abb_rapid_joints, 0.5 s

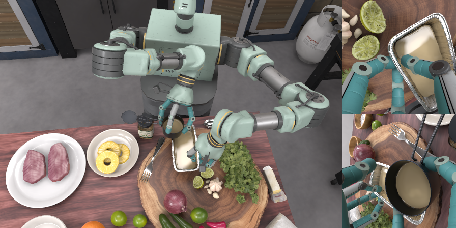R joints 127 0 -92 131 -139 130 94, 384 1 152, 72 -18 -67, -65 16 -75, 77, tips 0 -45 146, 41 23 147, -42 22 147. L joints 108 37 -90 108 -101 98 -35, 467 104 101, 6 -25 -97, 22 -94 26, 6, tips 0 12 146, 7 -6 146, -9 -8 145. Torso joints 270. Camera 845 38 1019, -51 -5 -86, -12 99 2
T_ROB_R: MoveAbsJ [126.9,-0.1,-91.7,131.2,-139.2,130.1,94.4], vmax, fine, tool0;
T_ROB_R: g_MoveTo 76.7;
T_ROB_R: Set_thumb [0.0,-44.7,146.3];
T_ROB_R: Set_index [41.3,22.5,146.7];
T_ROB_R: Set_middle [-41.6,22.3,146.7];
T_ROB_L: MoveAbsJ [108.2,37.3,-89.5,107.7,-101.3,97.8,-35.0], vmax, fine, tool0;
T_ROB_L: g_MoveTo 6.0;
T_ROB_L: Set_thumb [0.0,12.0,146.2];
T_ROB_L: Set_index [7.4,-6.0,145.6];
T_ROB_L: Set_middle [-8.7,-7.6,145.2];
Set_torso [269.8];

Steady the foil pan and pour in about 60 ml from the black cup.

T_ROB_R: MoveAbsJ [126.6,2.8,-90.2,127.1,-132.2,124.5,79.1], vmax, fine, tool0;
T_ROB_R: g_MoveTo 62.0;
T_ROB_R: Set_thumb [0.0,-44.9,146.3];
T_ROB_R: Set_index [16.3,18.5,141.7];
T_ROB_R: Set_middle [-14.6,18.4,140.7];
T_ROB_L: MoveAbsJ [108.3,37.2,-89.6,107.7,-101.4,97.8,-34.9], vmax, fine, tool0;
T_ROB_L: g_MoveTo 0.0;
T_ROB_L: Set_thumb [0.0,7.2,144.1];
T_ROB_L: Set_index [5.0,-2.4,143.2];
T_ROB_L: Set_middle [-7.1,-3.6,143.8];
